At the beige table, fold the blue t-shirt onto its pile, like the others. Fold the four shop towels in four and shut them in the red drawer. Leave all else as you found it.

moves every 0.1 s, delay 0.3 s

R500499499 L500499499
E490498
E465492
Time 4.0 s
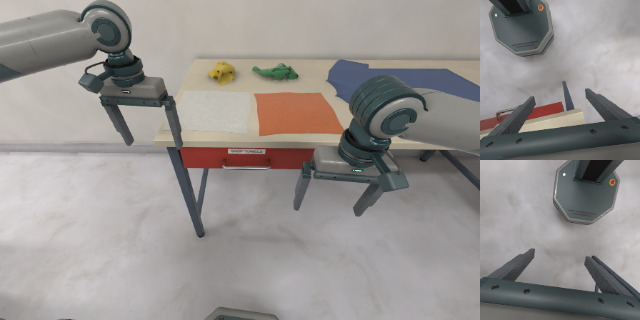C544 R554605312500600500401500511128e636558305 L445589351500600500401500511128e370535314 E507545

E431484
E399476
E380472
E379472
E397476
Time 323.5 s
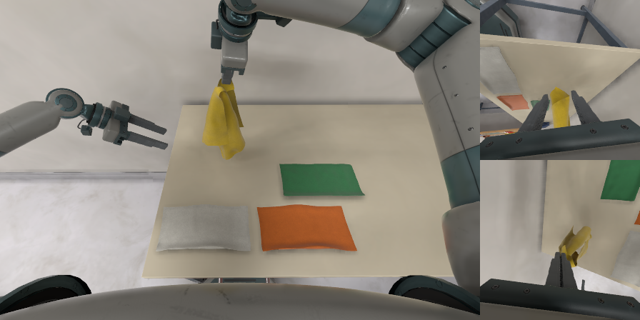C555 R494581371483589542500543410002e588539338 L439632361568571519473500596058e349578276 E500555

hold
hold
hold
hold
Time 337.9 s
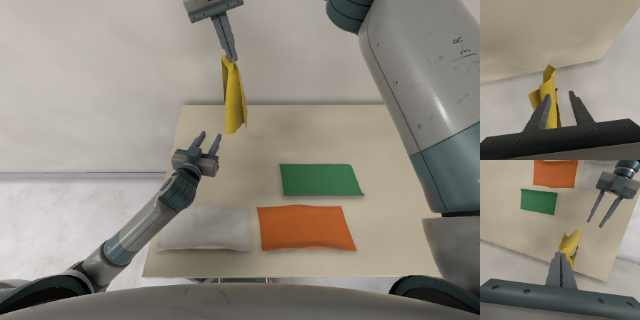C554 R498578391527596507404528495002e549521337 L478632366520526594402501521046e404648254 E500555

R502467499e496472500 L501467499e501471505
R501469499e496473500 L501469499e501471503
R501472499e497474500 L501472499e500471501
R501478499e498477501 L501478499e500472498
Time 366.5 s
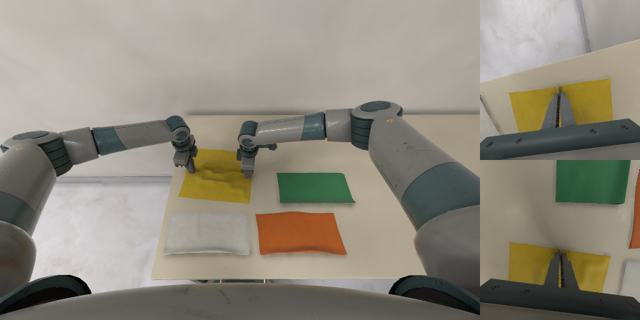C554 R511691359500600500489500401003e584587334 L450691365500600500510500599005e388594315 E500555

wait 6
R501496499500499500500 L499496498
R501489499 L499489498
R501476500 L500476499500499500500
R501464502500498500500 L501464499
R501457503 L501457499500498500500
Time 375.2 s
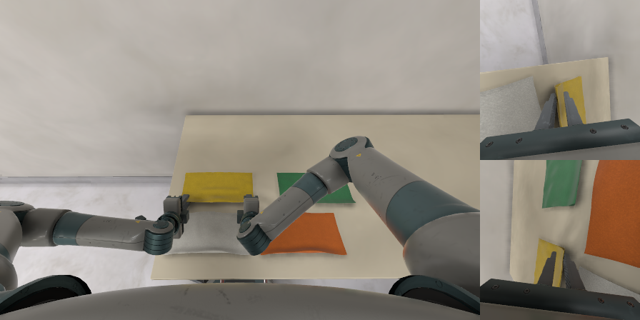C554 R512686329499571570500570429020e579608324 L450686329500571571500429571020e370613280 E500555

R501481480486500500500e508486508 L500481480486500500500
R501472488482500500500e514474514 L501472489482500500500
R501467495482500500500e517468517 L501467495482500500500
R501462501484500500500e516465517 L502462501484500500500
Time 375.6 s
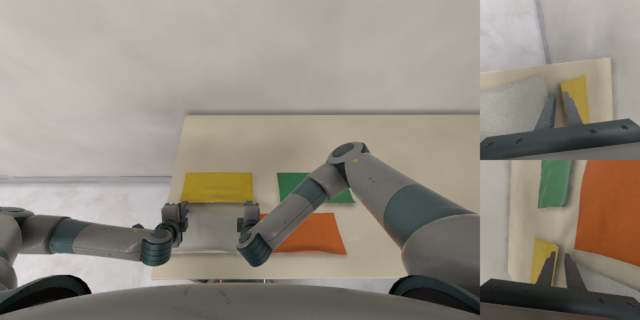C554 R512685322499573568500568427023e578612322 L450685322499573568500432573020e369615278 E500555

R501460505487500500500e515464517 L502460504486500500500
R501463506490500500500e512467514 L501463506490500500500
R501470507 L501469507493500500500
R501480505 L501480505
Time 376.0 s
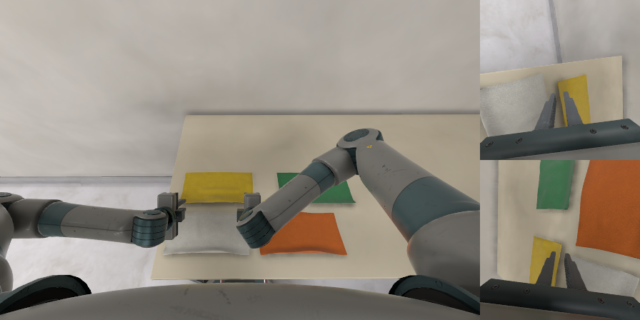C554 R512675320500584554500554416023e583603326 L450675320500584554499446584020e367607283 E500555

R501489503498500500500 L501488503
hold
hold
hold
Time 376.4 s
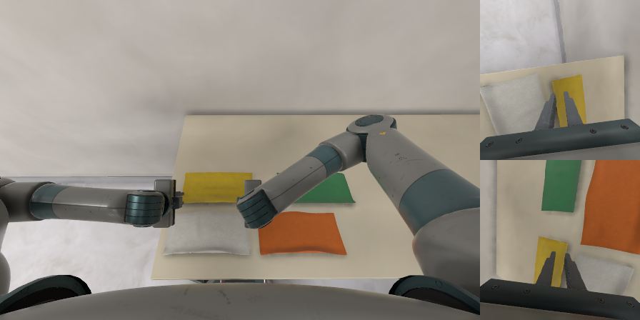C554 R512666322500588548500548412023e586595330 L450667322500588547499453588020e366601289 E500555

L501499499
hold
B495498500
B486496500
B475494500
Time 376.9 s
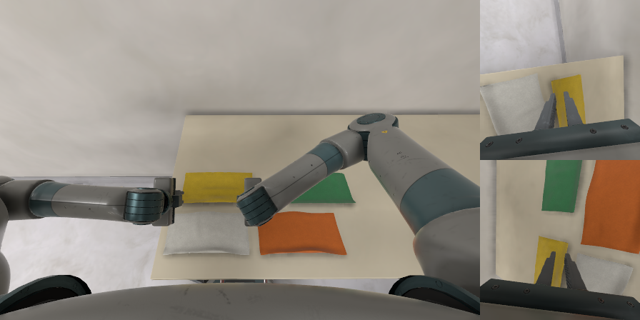C554 R512666323500588547500547412023e586594330 L450666323500588547499453588020e366600290 E500555

B465493500
B455491500
B447489500
B441487500
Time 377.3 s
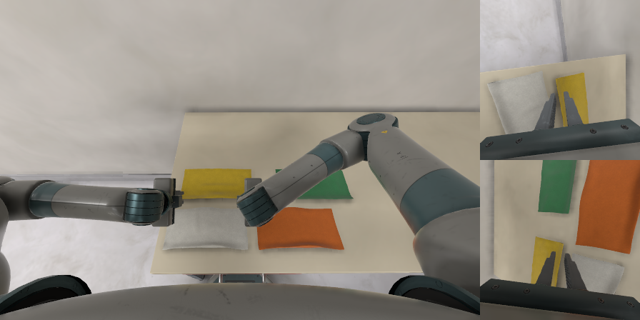C555 R512666321500589546500546411023e586594330 L450666321500588547499453588020e366600289 E500555

B437486500
B433485500
B431485500
B431485500
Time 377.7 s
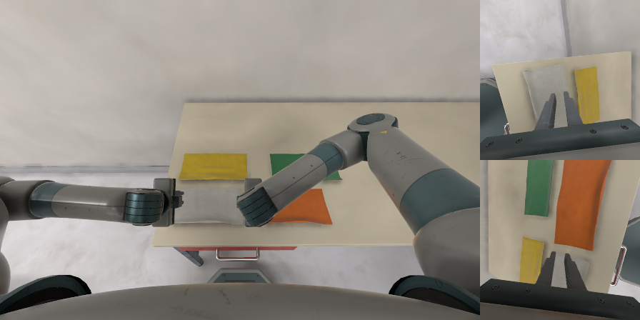C555 R512666322500588547500547412023e585594333 L450666322500588547499453588020e366600292 E500555

B433485500
B437486500
B442487500
B448489500
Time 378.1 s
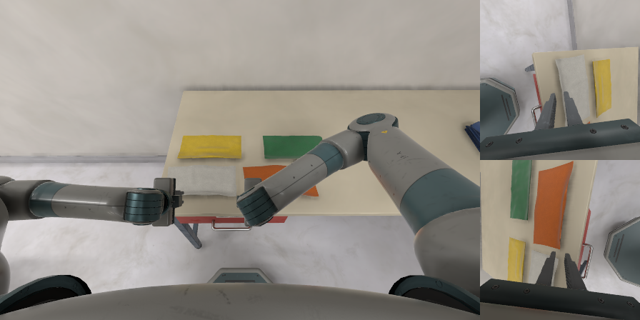C554 R512666323500588547500547412023e585594334 L450666323500588547499453588020e365600293 E500555

B456490500
B465493500
B475495500
B485497500
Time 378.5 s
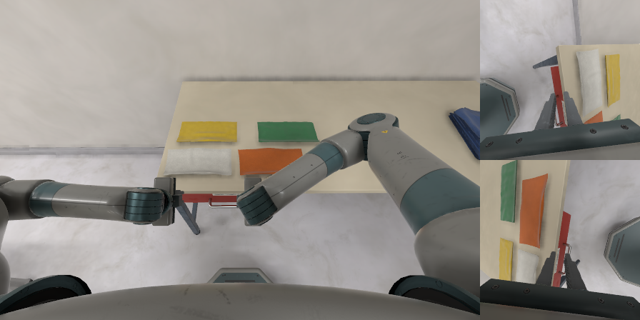C554 R512666323499588547500547412023e585594334 L450666323499588547499453588020e366600293 E500555

hold
hold
hold
hold
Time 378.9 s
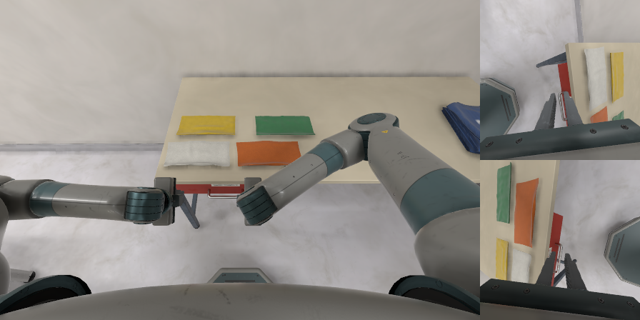C554 R512666324500588547500547412023e586594332 L450666324500588547499453588020e366600291 E500555

hold
hold
hold
hold
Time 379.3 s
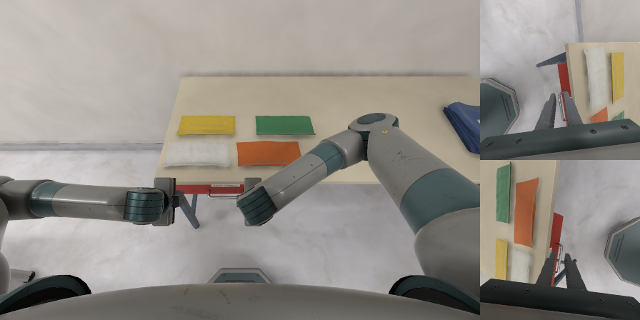C555 R512666322500588547500547412023e586594330 L450666322500588547499453588020e366600289 E500555

hold
R501502499 L501502499
R501508499e501508500 L501507498e500508500
R501516498e501517500 L501516498e500517500
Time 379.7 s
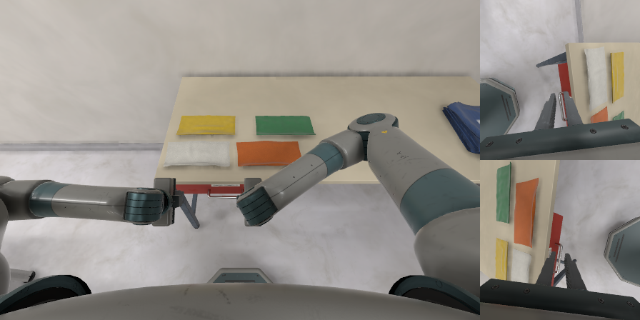C554 R512666323500588547500547412023e586594330 L450666323500588547499453588020e366600289 E500555

R501525499e501525500 L501525499e500525500
R501532499e501531499 L501532500e500530499
R501534500e501532499 L501534500e500531499
R501533499e501531499 L501532499e500531500
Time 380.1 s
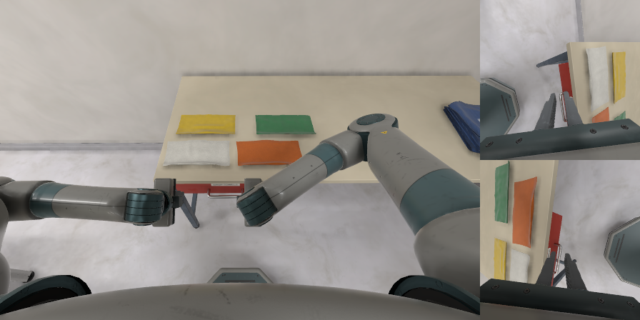C554 R512666323500588547500547412023e586593331 L450666322500588547499453588020e366599289 E500555

R501530499e501530500 L501530498e500530500
R500529499e501529500 L501528499e500529501
R500528499e501529500 L501528499e500528501
R500528499e501528500 L500528499e500528501
